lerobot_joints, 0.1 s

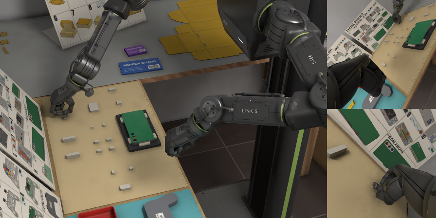R joints 79 19 -122 60 51 -39 77, 658 -150 10, 0 -7 -100, 100 -4 0, 0, tips 14 32 90, 15 49 92, 5 36 63, -8 33 56, -18 32 50. L joints 96 86 -123 134 44 -39 45, 397 272 126, 0 0 -100, -92 39 0, 0, tips 18 -37 67, 14 -41 105, 5 -37 63, -9 -33 56, -19 -32 50. Torso joints 817. Base. Camera 749 1248 1084, -24 -75 -61, -95 31 0
{"right_j1.pos": 79.2, "right_j2.pos": 18.7, "right_j3.pos": -121.5, "right_j4.pos": 60.5, "right_j5.pos": 51.1, "right_j6.pos": -38.5, "right_j7.pos": 76.7, "right_grip.pos": 0, "right_thumb_x.pos": 14.4, "right_thumb_y.pos": 32.4, "right_thumb_z.pos": 90.4, "right_index_x.pos": 15.4, "right_index_y.pos": 48.7, "right_index_z.pos": 91.7, "right_middle_x.pos": 5.4, "right_middle_y.pos": 36.3, "right_middle_z.pos": 62.5, "right_ring_x.pos": -8.1, "right_ring_y.pos": 33.5, "right_ring_z.pos": 55.6, "right_little_x.pos": -18.1, "right_little_y.pos": 32.5, "right_little_z.pos": 50.2, "left_j1.pos": 95.8, "left_j2.pos": 85.8, "left_j3.pos": -123.5, "left_j4.pos": 133.6, "left_j5.pos": 43.5, "left_j6.pos": -39.4, "left_j7.pos": 44.8, "left_grip.pos": 0, "left_thumb_x.pos": 17.7, "left_thumb_y.pos": -37.3, "left_thumb_z.pos": 67.2, "left_index_x.pos": 14.4, "left_index_y.pos": -40.6, "left_index_z.pos": 104.6, "left_middle_x.pos": 5.1, "left_middle_y.pos": -36.6, "left_middle_z.pos": 62.5, "left_ring_x.pos": -8.7, "left_ring_y.pos": -33.4, "left_ring_z.pos": 55.9, "left_little_x.pos": -19.1, "left_little_y.pos": -32.1, "left_little_z.pos": 49.9, "t1.pos": 816.6, "forward.pos": 0.0, "left.pos": 0.0, "turn_left.pos": 0.0}

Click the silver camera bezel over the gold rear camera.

{"right_j1.pos": 80.8, "right_j2.pos": 19.3, "right_j3.pos": -122.2, "right_j4.pos": 62.1, "right_j5.pos": 51.9, "right_j6.pos": -39.1, "right_j7.pos": 76.9, "right_grip.pos": 0, "right_thumb_x.pos": 14.4, "right_thumb_y.pos": 36.4, "right_thumb_z.pos": 90.4, "right_index_x.pos": 15.3, "right_index_y.pos": 49.0, "right_index_z.pos": 91.7, "right_middle_x.pos": 5.4, "right_middle_y.pos": 36.3, "right_middle_z.pos": 62.6, "right_ring_x.pos": -8.1, "right_ring_y.pos": 33.4, "right_ring_z.pos": 55.6, "right_little_x.pos": -18.0, "right_little_y.pos": 32.5, "right_little_z.pos": 50.3, "left_j1.pos": 95.7, "left_j2.pos": 85.8, "left_j3.pos": -123.5, "left_j4.pos": 133.6, "left_j5.pos": 43.5, "left_j6.pos": -39.4, "left_j7.pos": 44.8, "left_grip.pos": 0, "left_thumb_x.pos": 17.7, "left_thumb_y.pos": -37.4, "left_thumb_z.pos": 67.1, "left_index_x.pos": 14.1, "left_index_y.pos": -40.4, "left_index_z.pos": 105.3, "left_middle_x.pos": 5.2, "left_middle_y.pos": -36.1, "left_middle_z.pos": 62.6, "left_ring_x.pos": -8.7, "left_ring_y.pos": -33.4, "left_ring_z.pos": 55.8, "left_little_x.pos": -19.1, "left_little_y.pos": -32.1, "left_little_z.pos": 49.8, "t1.pos": 816.7, "forward.pos": 0.0, "left.pos": 0.1, "turn_left.pos": 0.0}
